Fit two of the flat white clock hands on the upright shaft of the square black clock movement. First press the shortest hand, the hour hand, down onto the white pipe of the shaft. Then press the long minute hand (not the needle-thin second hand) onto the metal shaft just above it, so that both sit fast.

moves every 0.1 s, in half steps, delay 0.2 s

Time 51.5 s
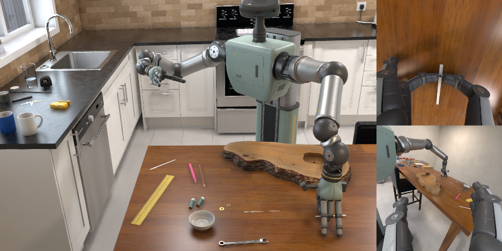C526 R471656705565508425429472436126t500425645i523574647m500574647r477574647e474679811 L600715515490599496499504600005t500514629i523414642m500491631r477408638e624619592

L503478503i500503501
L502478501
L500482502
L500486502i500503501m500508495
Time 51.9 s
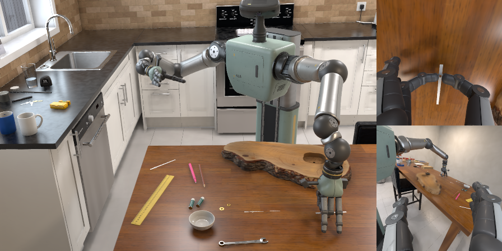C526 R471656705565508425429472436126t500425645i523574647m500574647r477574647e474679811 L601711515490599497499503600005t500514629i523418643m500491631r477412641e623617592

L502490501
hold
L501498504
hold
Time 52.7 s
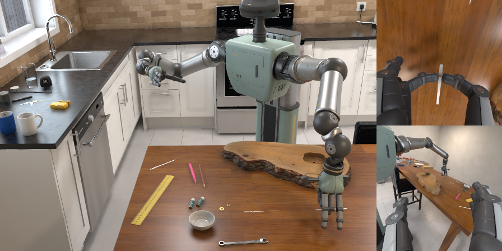C526 R471656705565508425429472436126t500425645i523574647m500574647r477574647e474679811 L601708515490599497499503600005t500514629i523422645m500491631r477413641e623615593

L525428554502522501500
L530426567502526501500
L537434578504528501500
L540444585504528501500
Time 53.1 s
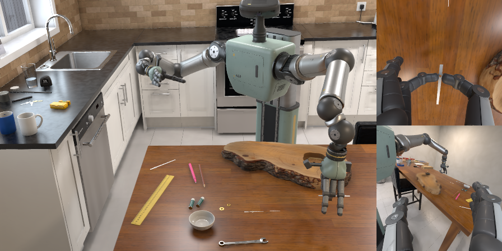C526 R471656705565508425429472435126t500425645i523574647m500574647r477574647e474679811 L604697522488599498509503600005t500514629i523422645m500491631r477413641e632606597

L542454591504530501500e571466551
L545468596505530503500e572474553
L545478596505530503500e567474558
L546492598505532503500e560474562
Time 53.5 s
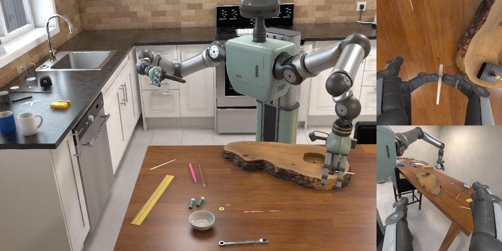C526 R471656705565508425429472435126t500425645i523574647m500574647r477574647e474679811 L611685540487599503531501595005t500514629i523422645m500491631r477413641e649598608

L543508595505530503500e554484557
L538522582505526503500e548498546
L529530563503522503500e536504533
L521530544502514501500
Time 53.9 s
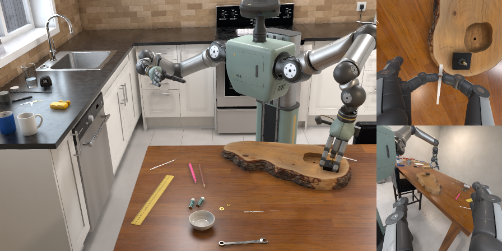C526 R471656705565508425429472435126t500425645i523574647m500574647r477574647e474679811 L621683561485599508552501585005t500514629i523422645m500491631r477413641e664593622

L513522528
L507512513
hold
hold
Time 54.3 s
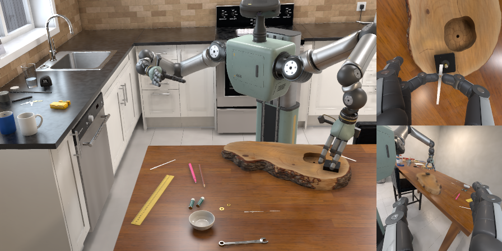C526 R471656705565508425429472436126t500425645i523574647m500574647r477574647e474679811 L625689571485598511561500579005t500514629i523422645m500491631r477413641e671594628

hold
L499504515
L500510525
L501510520
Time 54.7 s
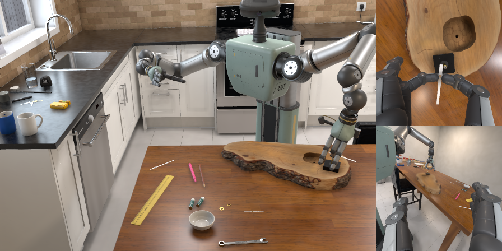C526 R471656705565508425429472436126t500425645i523574647m500574647r477574647e474679811 L625690572485598511561500579005t500514629i523422645m500491631r477413641e671595628

L501510514
L500506508
hold
hold
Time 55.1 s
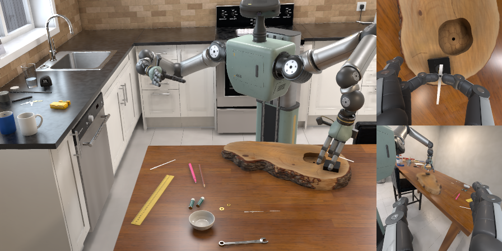C526 R471656705565508425429472436126t500425645i523574647m500574647r477574647e474679811 L625692576485598511561500579005t500514629i523422645m500491631r477413641e673595629

hold
L502502501
L502506500
L500508500
L500506502
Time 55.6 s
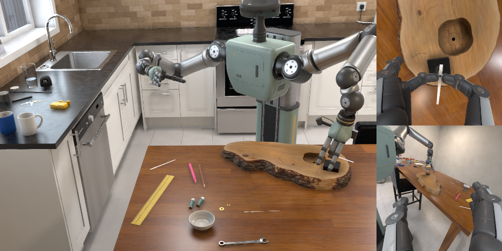C526 R471656705565508425429472436126t500425645i523574647m500574647r477574647e474679811 L625693576485598511561500579005t500514629i523422645m500491631r477413641e673596629

L502504501
L502502501
L500502502
L501500504
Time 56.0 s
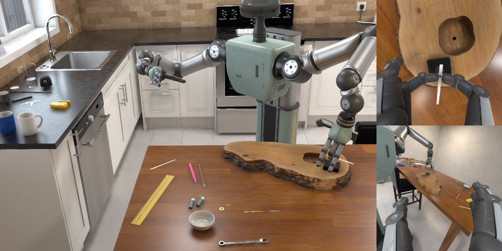C526 R471656705565508425429472436126t500425645i523574647m500574647r477574647e474679811 L625695575485598511561500579005t500514629i523422645m500491631r477413641e673597629

L501500504
L499500504
L499500502
L498498500
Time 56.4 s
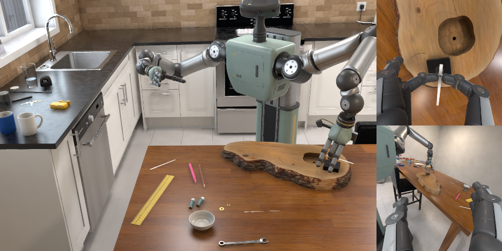C526 R471656705565508425429472436126t500425645i523574647m500574647r477574647e474679811 L625695576485598511561500579005t500514629i523422645m500491631r477413641e673597629

L500498498
L502500500
L504500501
hold
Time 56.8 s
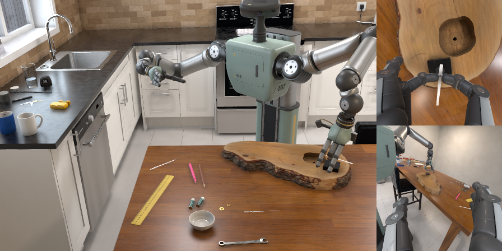C526 R471656705565508425429472436126t500425645i523574647m500574647r477574647e474679811 L625695575485598511561500579005t500514629i523422645m500491631r477413641e673597628

L503500503
hold
hold
L500502502
hold
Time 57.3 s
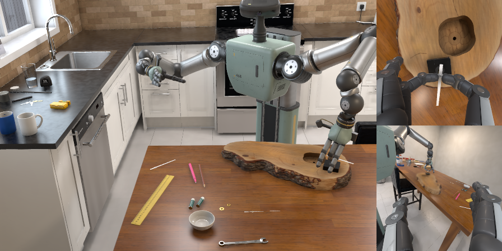C526 R471656705565508425429472436126t500425645i523574647m500574647r477574647e474679811 L625695575485598511561500579005t500514629i523422645m500491631r477413641e673597629

hold
L500498502
L500496502
L501498504m500508496
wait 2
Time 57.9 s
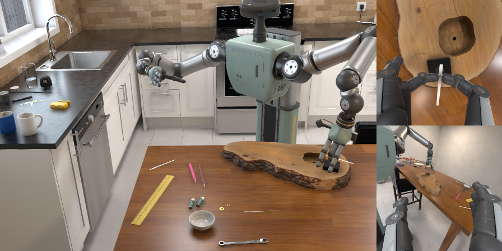C526 R471656705565508425429472436126t500425645i523574647m500574647r477574647e474679811 L625695576485598511561500579005t500514629i523422645m500491631r477413641e673597628

L498500500
hold
L501500498
hold
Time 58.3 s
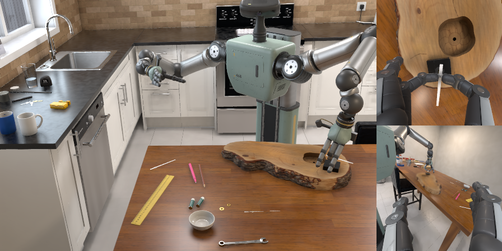C526 R471656705565508425429472436126t500425645i523574647m500574647r477574647e474679811 L625695576485598511561500579005t500514629i523422645m500491631r477413641e673597628

L504500501
hold
L503498505
L501498506
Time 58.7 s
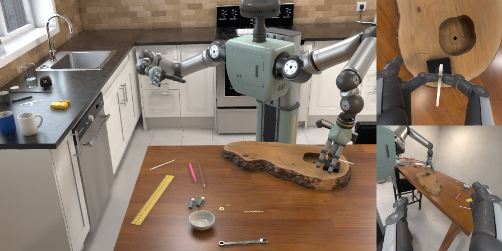C526 R471656705565508425429472436126t500425645i523574647m500574647r477574647e474679811 L625695575485598511561500579005t500514629i523422645m500491631r477413641e673597628

L499498504
hold
L498500500
hold
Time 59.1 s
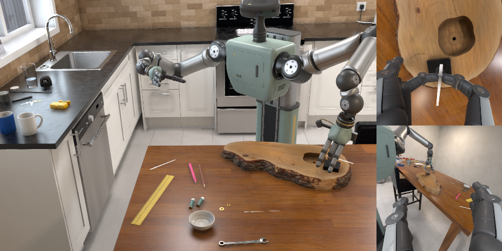C526 R471656705565508425429472436126t500425645i523574647m500574647r477574647e474679811 L625695576485598511561500579005t500514629i523422645m500491631r477413641e673597629

L500500498
L502500500
L503500503
hold
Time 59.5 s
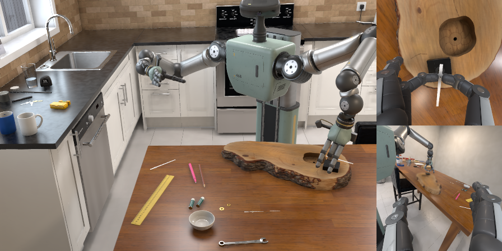C526 R471656705565508425429472436126t500425645i523574647m500574647r477574647e474679811 L625695575485598511561500579005t500514629i523422645m500491631r477413641e673597628

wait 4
L502500501
hold
hold
L500504502
L500506502
L502508501
L502512501
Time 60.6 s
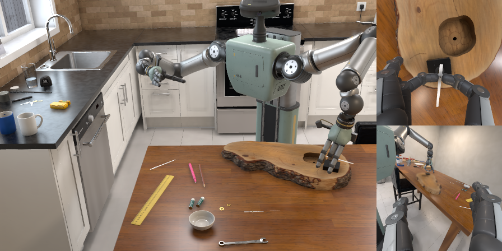C526 R471656705565508425429472436126t500425645i523574647m500574647r477574647e474679811 L625696576485598511561500579005t500514629i523422645m500491631r477413641e673597628

L502514501
L502516501
L502518501
L502520501
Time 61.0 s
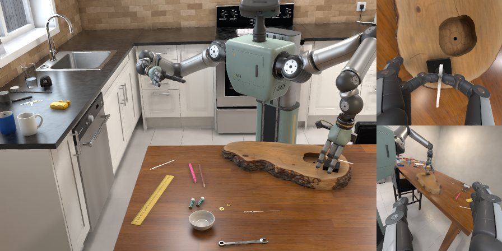C526 R471656705565508425429472436126t500425645i523574647m500574647r477574647e474679811 L625696576485598511561500579005t500514628i523422645m500491630r477413641e673598628

hold
hold
L502512501
L502506501
L502500501
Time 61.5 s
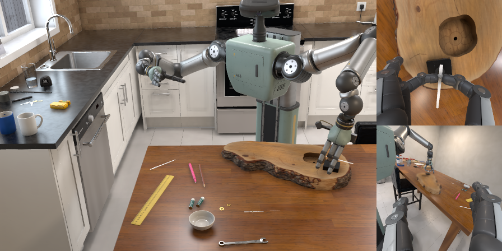C526 R471656705565508425429472436126t500425645i523574647m500574647r477574647e474679811 L625697576485598511561501579006t500514627i523422645m500491629r477413641e673598628

L502496501
L502494501
L502492501
L500492502
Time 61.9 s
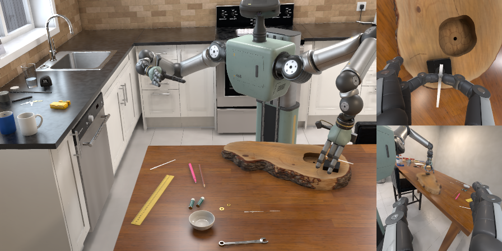C526 R471656705565508425429472436126t500425645i523574647m500574647r477574647e474679811 L625696576485598511561500579005t500514628i523422645m500492630r477413641e673598628

Lm500509494
hold
hold
hold
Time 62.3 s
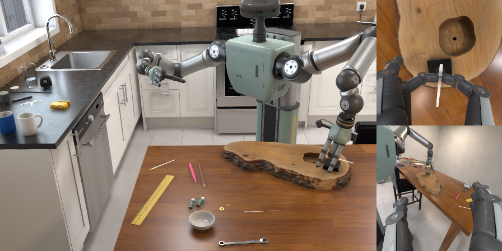C526 R471656705565508425429472436126t500425645i523574647m500574647r477574647e474679811 L625695575485598511561500579005t500514629i523422645m500491631r477413641e673597628

hold
hold
L502502501
L502504501
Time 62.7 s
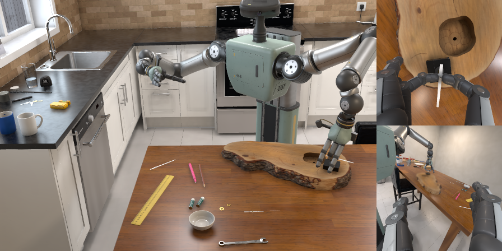C526 R471656705565508425429472436126t500425645i523574647m500574647r477574647e474679811 L625695575485598511561500579005t500514629i523422645m500492630r477413641e673597628

L500504502
L500504502
hold
hold
